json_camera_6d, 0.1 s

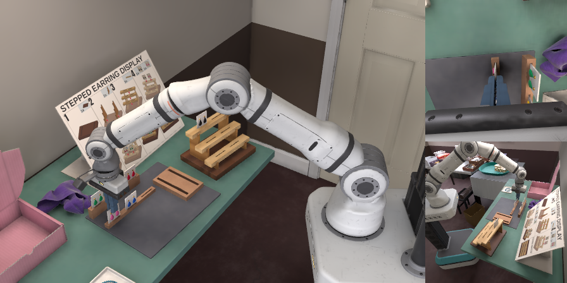R -281 184 1494, 1 80 60, -80 -36 48, 2. Base. Camera 1111, -1 -80 -60
{"arm": {"position": [-0.281, 0.184, 1.494], "rotation": [-0.597, 0.487, -0.637, -0.802, -0.357, 0.479], "gripper": 0.002}, "base": [0.000, 0.000, 0.000]}

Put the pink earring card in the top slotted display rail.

{"arm": {"position": [-0.280, 0.176, 1.488], "rotation": [-0.597, 0.487, -0.637, -0.802, -0.358, 0.479], "gripper": 0.000}, "base": [0.000, 0.000, 0.000]}
